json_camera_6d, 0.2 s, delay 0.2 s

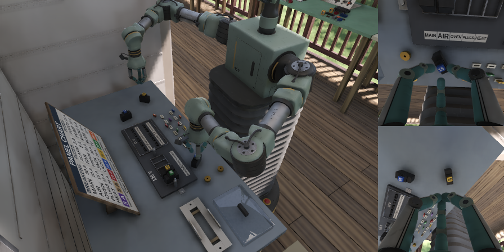R -256 -233 1318, 1 72 69, 85 -37 38, 0, tips 0 -7 146, 7 5 147, -6 5 147. L 32 109 1074, 0 72 69, -91 -29 31, 28, tips 0 22 147, 19 -11 146, -19 -11 146. Base. Camera 901, -1 -72 -69
{"right": {"position": [-0.256, -0.233, 1.318], "rotation": [-0.529, -0.584, 0.616, 0.849, -0.371, 0.377], "gripper": 0.000, "thumb": [0.000, -0.007, 0.146], "index": [0.007, 0.005, 0.147], "middle": [-0.006, 0.005, 0.147]}, "left": {"position": [0.032, 0.109, 1.074], "rotation": [-0.424, 0.626, -0.654, -0.906, -0.290, 0.309], "gripper": 0.028, "thumb": [0.000, 0.022, 0.147], "index": [0.019, -0.011, 0.146], "middle": [-0.019, -0.011, 0.146]}, "base": [0.000, 0.000, 0.000]}

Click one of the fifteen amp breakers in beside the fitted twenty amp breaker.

{"right": {"position": [-0.256, -0.233, 1.318], "rotation": [-0.529, -0.584, 0.616, 0.849, -0.371, 0.377], "gripper": 0.000, "thumb": [0.000, -0.004, 0.145], "index": [0.003, 0.004, 0.145], "middle": [-0.002, 0.002, 0.145]}, "left": {"position": [0.032, 0.119, 1.085], "rotation": [-0.444, 0.620, -0.647, -0.896, -0.303, 0.326], "gripper": 0.028, "thumb": [0.000, 0.023, 0.147], "index": [0.019, -0.011, 0.146], "middle": [-0.019, -0.011, 0.146]}, "base": [0.000, 0.000, 0.000]}
